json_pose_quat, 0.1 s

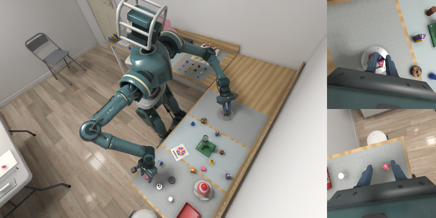R 232 -557 76, -9 -41 -91, -97 23 -1, 52. L 528 71 80, 33 -30 -89, -68 -73 -1, 23. Base. Camera 556 -643 1024, -38 47 -79, 88 46 -15
{"right": {"position": [0.232, -0.557, 0.076], "rotation": [0.165, 0.603, -0.768, 0.138], "gripper": 0.052}, "left": {"position": [0.528, 0.071, 0.080], "rotation": [0.082, 0.905, -0.357, 0.216], "gripper": 0.023}, "base": [0.000, 0.000, 0.000]}

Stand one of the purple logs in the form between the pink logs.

{"left": {"position": [0.528, 0.071, 0.075], "gripper": 0.019}}
